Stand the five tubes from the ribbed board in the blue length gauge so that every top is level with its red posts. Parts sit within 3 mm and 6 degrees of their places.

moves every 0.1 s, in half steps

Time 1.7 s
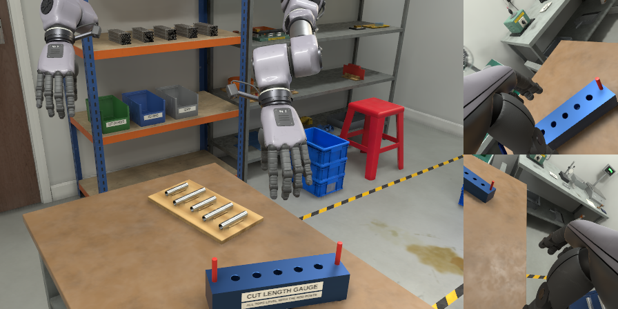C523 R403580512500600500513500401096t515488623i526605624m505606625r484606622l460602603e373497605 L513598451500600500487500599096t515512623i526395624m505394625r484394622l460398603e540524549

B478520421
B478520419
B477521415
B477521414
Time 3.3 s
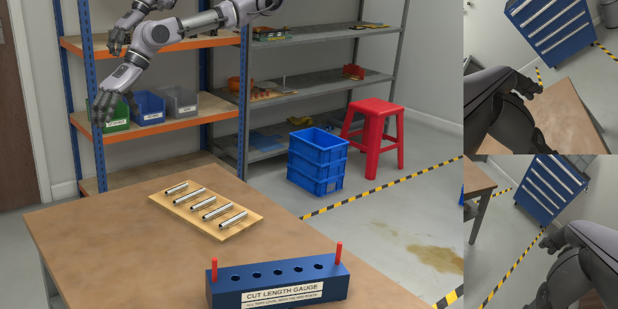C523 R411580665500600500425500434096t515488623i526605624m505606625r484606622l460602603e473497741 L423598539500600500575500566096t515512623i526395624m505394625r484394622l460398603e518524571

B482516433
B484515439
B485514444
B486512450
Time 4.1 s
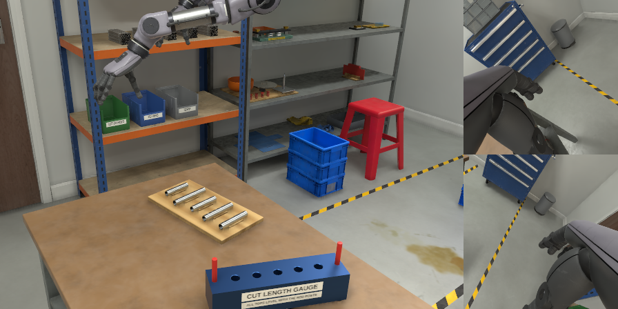C523 R444581703500600500408500460096t515488623i526605624m505606625r484606622l460602603e526497756 L416598579500600500592500540096t515512623i526395624m505394625r484394622l460398603e517524581

B493505477
B495504483
B497502489
B499501495
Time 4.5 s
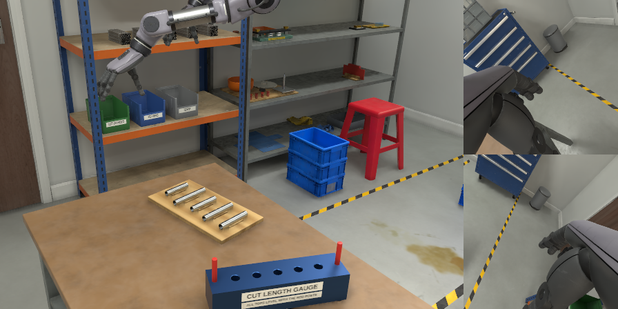C523 R451581708500600500406500465096t515488623i526605624m505606625r484606622l460602603e535497757 L416598587500600500594500535096t515512623i526395624m505394625r484394622l460398603e517524583

hold
hold
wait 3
Lr501507501l500501500
Lr503533498l504518506
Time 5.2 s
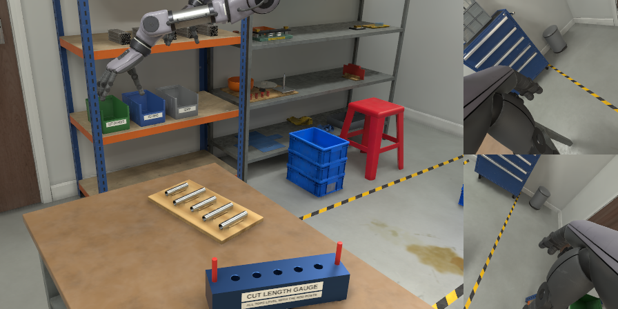C523 R451581708500600500406500465096t515488623i526605624m505606625r484606622l460602603e535497757 L416598587500600500594500535096t515512623i526395624m505394625r484395622l460398603e517524583

Lr505561474l510548499
Lr504555453l512561474
Lr502530450l508543454
Lr500508472l503516459
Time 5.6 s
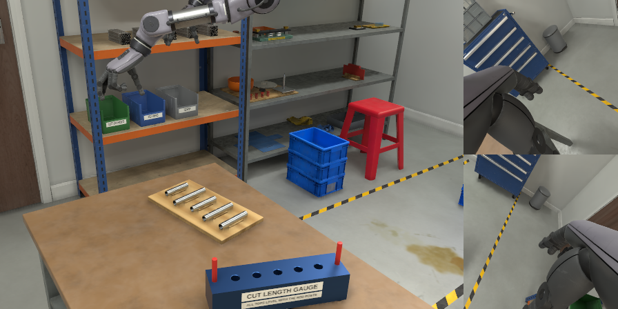C523 R451581708500600500406500465096t515488623i526605624m505606625r484606622l460602603e536497757 L416598587500600500594500535096t515512623i526395624m505394625r489459579l473462581e517524583

hold
Lr500500495l500500494
L499500496l500500498
L494500479495500505500
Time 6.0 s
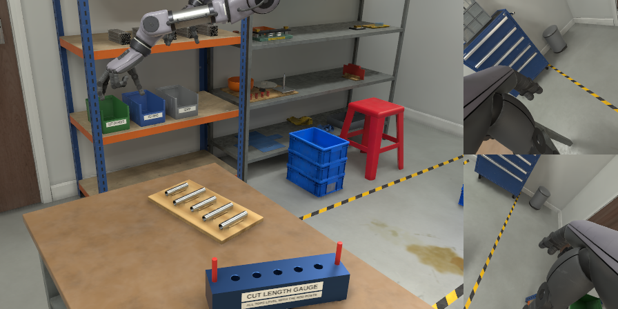C523 R451581708500600500406500465096t515488623i526605624m505606625r484606622l460602603e536497757 L416598587500600500594500535096t515512623i526395624m505394625r489460567l473463560e517524583

L485500444484498513500
L478496405473498519500
L472488365463502528500
L469474337452506536500
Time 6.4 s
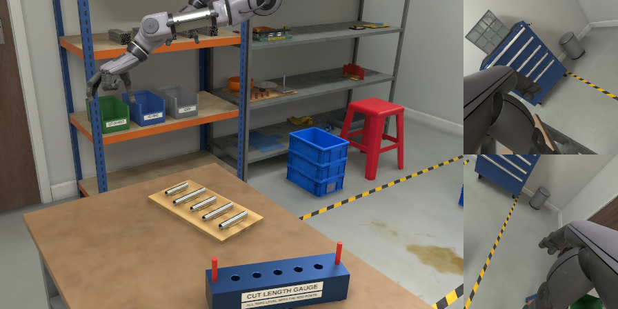C523 R451580708500600500406500465096t515488623i526605624m505606625r484606622l460602603e536497757 L411596568487598482593519533096t515512623i526395624m505394625r489460566l473462560e518525577

L472464320444512539500
L478450321440522538500
L487440327437534534500
L503440345436542527500
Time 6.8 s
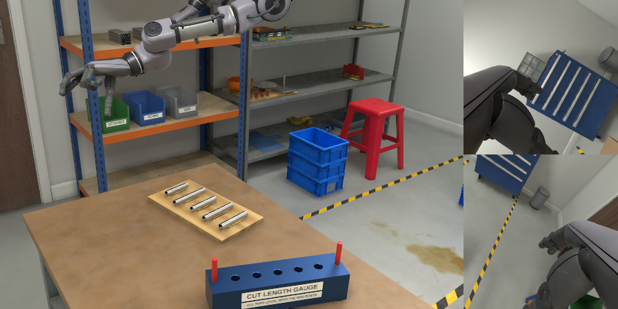C523 R451581708500600500406500465096t515488623i526605624m505606625r484606622l460602603e535497757 L405586529457575450586551503096t515512623i526395624m505394625r489460566l473462560e522527562

L519450364438548516500
L532462382443552503500
L545478396449552489500
L554494410455546480500
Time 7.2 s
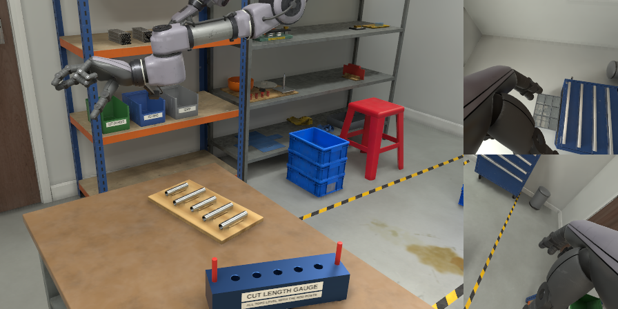C523 R451581708500600500406500465096t515488623i526605624m505606625r484606622l460602603e535497757 L410576503434551444575545452096t515512623i526395624m505394625r489460566l473462560e528528547

L561506417463540475500
L562512429472532473500
L552512443479522474500
L541510460486514480500
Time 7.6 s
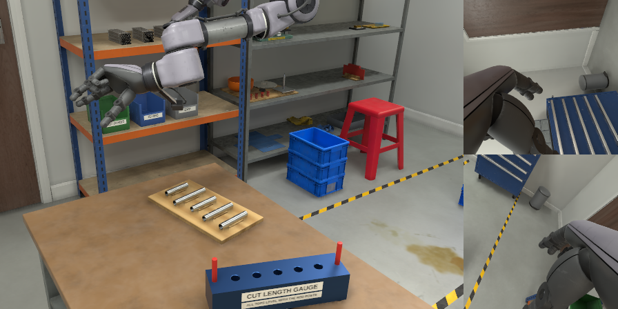C523 R451581708500600500406500465096t515488623i526605624m505606625r484606622l460602603e535497757 L423578488431551449566517427096t515512623i526395624m505394625r489460566l473462560e534526536

L524506477494508489500
hold
L500500498500500498500
hold
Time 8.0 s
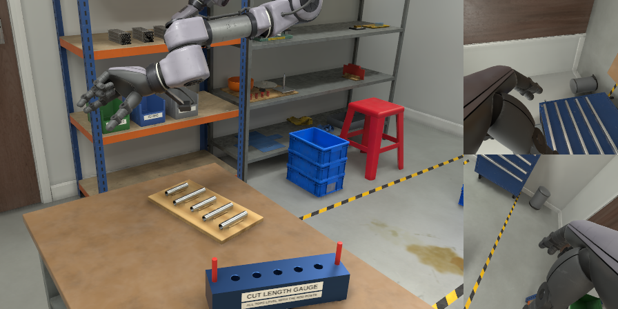C523 R451581708500600500406500465096t515488623i526605624m505606625r484606622l460602603e536497757 L426579485432554450564511424096t515512623i526395624m505394625r489460566l473462560e535525534

hold
L517502484495504493500t500498501i500502501m500502500
L536506467491510483500t500495501i499505501m500506500
L561510446486512472500t500492501i499508501m500509500
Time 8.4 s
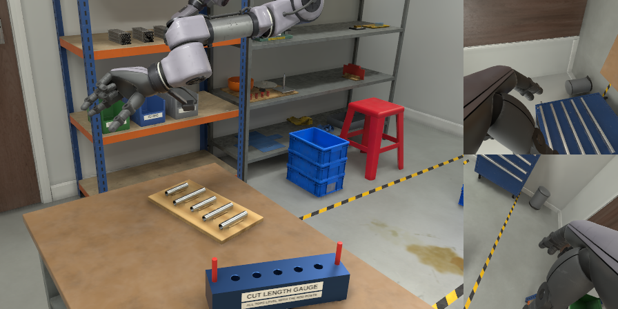C523 R451580708500600500406500465096t515488623i526605624m505606625r484606622l460602603e535497757 L430580482433556451562505422096t515510624i526397625m505396625r489460566l473462560e536525532

L575510433483514467500t500490501i499510500m500510500
L590510428482514461500t500490500i499510500m500511500
L597506422483510456500t500489500i499510500m500511500
L599502422485506456500t500489500i499510500m500511500
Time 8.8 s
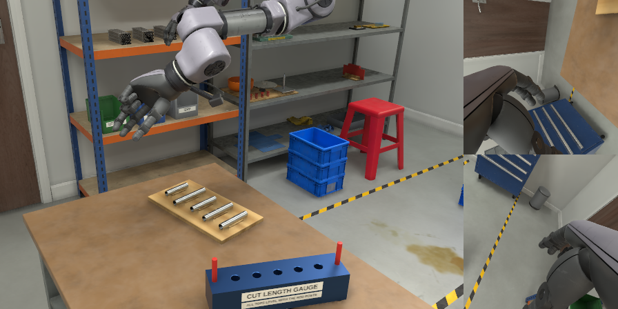C523 R451581708500600500406500465096t515488623i526605624m505606625r484606622l460602603e535497757 L449582467446567449552479417072t515497624i524410626m505410625r489460566l473462560e541522525

L601496424486504458500t500489500i499511500m500511500
L604490425486500458500t500489500i499511500m500511500
L604484427486496458500t500489500i499511500m500511500
L605478429488494458500t500490500i499511500m500511500
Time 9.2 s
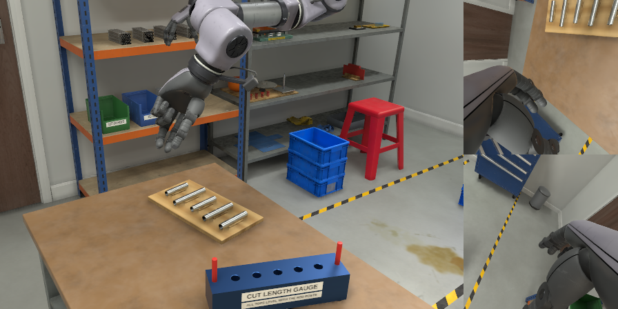C523 R451581708500600500406500465096t515488623i526605624m505606625r484606622l460602603e535497757 L472580451467574442541456420045t515484624i523424626m505423625r489460566l473462560e546519518

L601474434488494460500t500491500i499506500m500507500
L593472442489492463500t500492500i499506500m500505500
L579472454490492471500t500497500m500504500
L557478469494492479500t500500499i500502500m500501500
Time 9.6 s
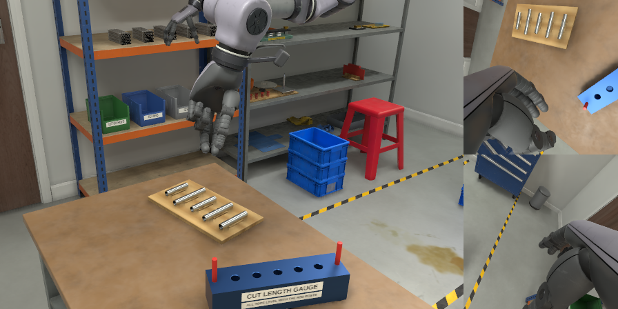C523 R451581708500600500406500465096t515488623i526605624m505606625r484606622l460602603e536497757 L492575438489575435532441426027t515474625i522432626m505432625r489460566l473462560e550516514

L537486481497494484500t500493498i500505499m500504499r500500499l500500499
L519492490t500498500i500501500m500501500r500500501
Lr500500501
Li500498500r500500501
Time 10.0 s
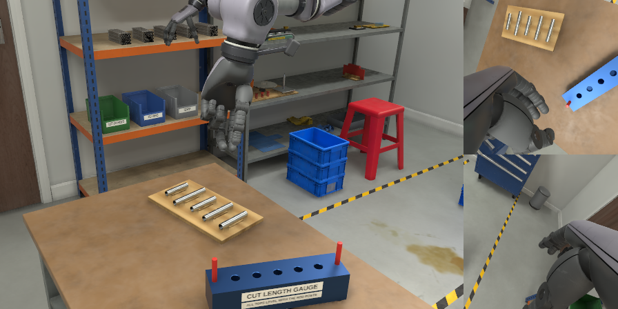C523 R451581708500600500406500465096t515488623i526605624m505606625r484606622l460602603e536497757 L498573436496575434530438427023t515472624i522434625m505434625r489460566l473462559e551515512

Ll500500501
L498502502500498500500
L495506515507494503500
L490512532516488507500
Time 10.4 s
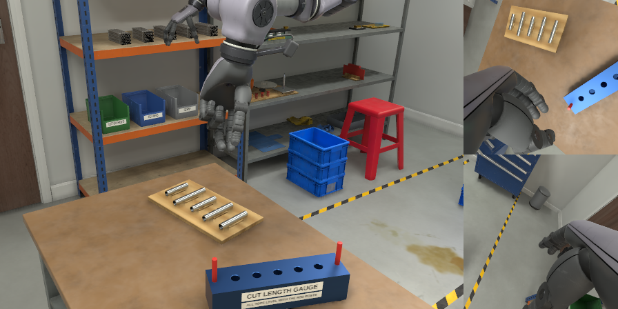C523 R451581708500600500406500465096t515488623i526605624m505606625r484606622l460602603e536497757 L497574438497577437533441426024t515473624i522433625m505434625r489460567l473462560e551516513

L486518554525480512500
L483522569533474514500
L479522583541470514500
L478518590545470514500
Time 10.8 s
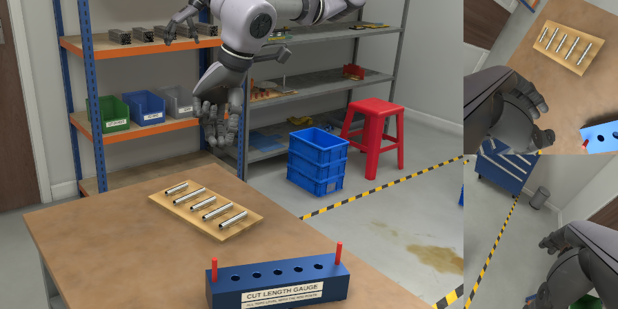C523 R451581708500600500406500465096t515488623i526605624m505606625r484606622l460602603e536497757 L493578454499590457553464423024t515473624i522433625m505434625r489460567l473462560e555519514

L482512595547472511500
L486506594548474507500
L488502586544478504500
L490498575539484501500
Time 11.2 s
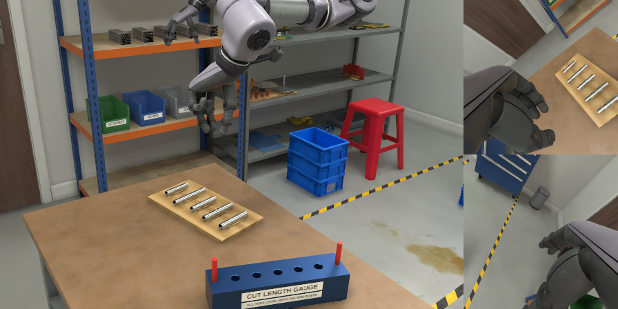C523 R451581708500600500406500465096t515488623i526605624m505606625r484606622l460602603e536497757 L490580474500599487567491426024t515473624i522433625m505434625r489460567l473462560e560522515

L495498558531488500500
L497496537520492500500
L499498518
hold
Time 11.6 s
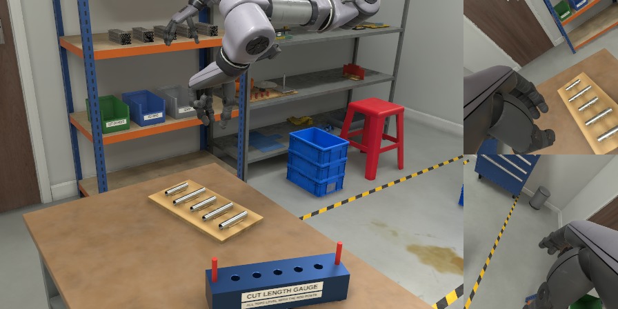C523 R451581708500600500406500465096t515488623i526605624m505606625r484606622l460602603e536497757 L489579481500600499570499429024t515473624i522433625m505434625r489460567l473462560e563523516

hold
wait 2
R500506500e500506500 L500504500
R500514500e500514500 L500514500e498514500
R500524500e500524500 L500524500e498524500
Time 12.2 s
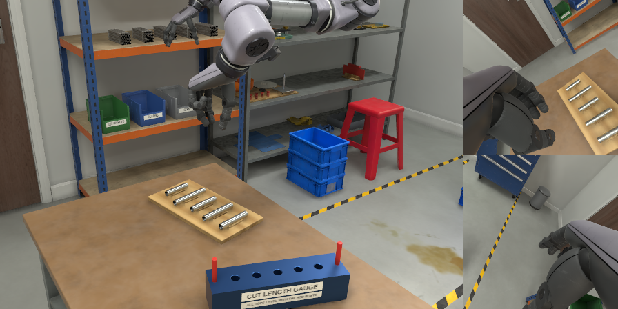C523 R451582708500600500406500465096t515488623i526605624m505606625r484606622l460602603e536499757 L489581481500600499570499429024t515473624i522433625m505434625r489460567l473462560e563524516

R500532500e498532500 L500534500e498534500
R500542500e504546497 L500542500e498540500
R500550500e512562490 L500550500e496542501
R500550500e510560490 L500548500e494542501
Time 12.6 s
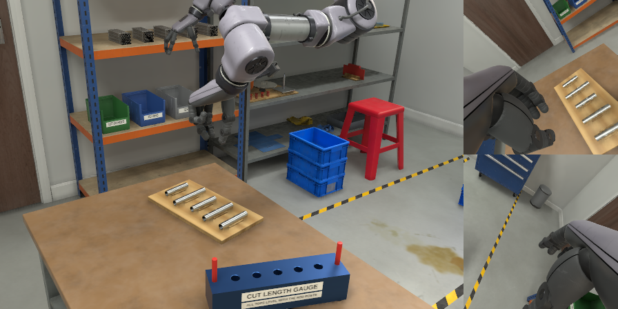C523 R451591709500600500406500465096t515488623i526605624m505606625r484606622l460602603e537508756 L489590481500600499570499429024t515473624i522433625m505434625r489460567l473462560e562532516

R500544498e504548497 L500544500e498542500
R500542500e502546498 L500544500e498542500
R500540500e500542500 L500540500e500540500
R500542500e500542500 L500540500e500540500
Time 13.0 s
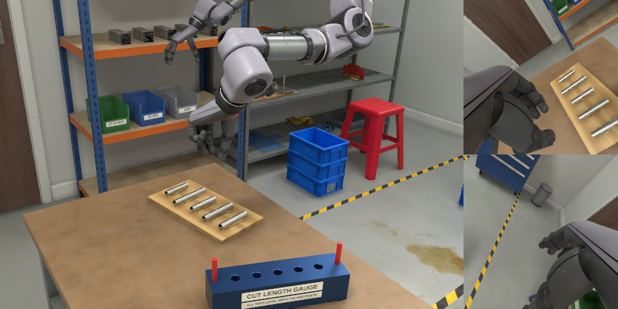C523 R451600708500600500406500465096t515488623i526605624m505606625r484606622l460602603e538519755 L489599481500600499570499429024t515473624i522433625m505434625r489460567l473462560e562541516

R500540500e498538502 L500538500e500540498
R500542500e500542500 L500542500e500542500
R500540500e498540502 L500540500e500542498
R500542500e500542500 L500542500e500540500
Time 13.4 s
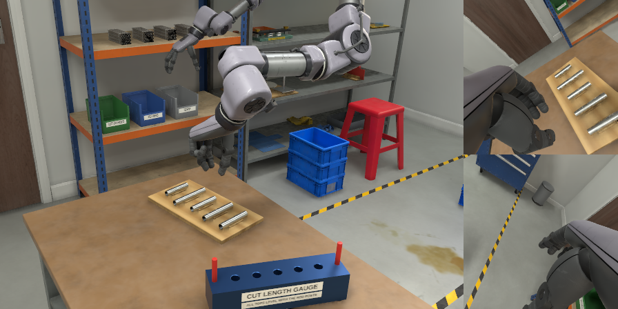C523 R451609708500600500406500465096t515488623i526605624m505606625r484606622l460602603e538527756 L489608481500600499570499429024t515473624i522433625m505434625r489460567l473462560e562550516

R500540500e500540500 L500542500e500540500
R500540500e498540500 L502540500e500540498
R500538500e496536503 L500536500e502540498
R500540500e498540502 L500540500e500542498
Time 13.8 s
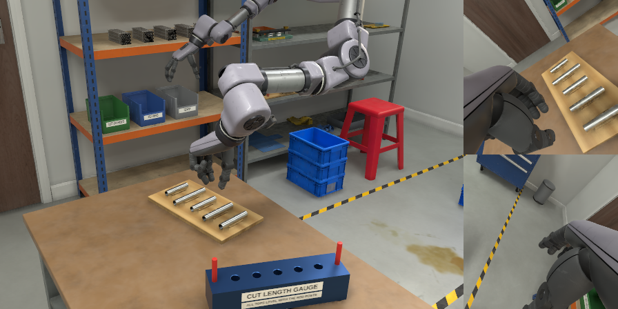C523 R451617708500600500406500465096t515488623i526605624m505606625r484606622l460602603e538536756 L489616481500600499570499429024t515473624i522433625m505434625r489460567l473462560e562558516

R500540500e500542500 L500542500e498540500
R500540500e502542498 L500542500e498540500
R500542500e500542500 L500540500e500540500
R500542500e500542500 L500540500e500542498
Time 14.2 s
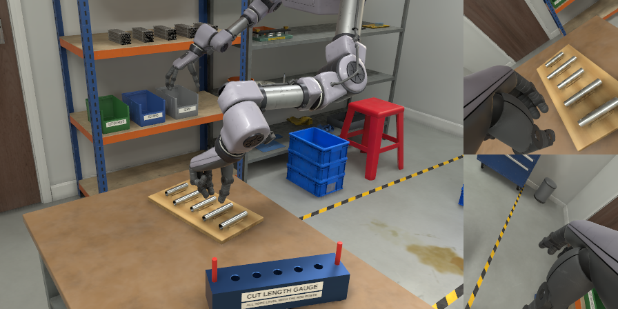C523 R451626708500600500406500465096t515488623i526605624m505606625r484606622l460602603e538545755 L489625481500600499570499429024t515473624i522433625m505434625r489460567l473462560e562567516

R500540500e498538502 L500540500e500540498
R500540500e500542500 L500542500e500542500
R500540500e500540500 L500540500e500540500
R500536500e495532505 L500536500e502540498
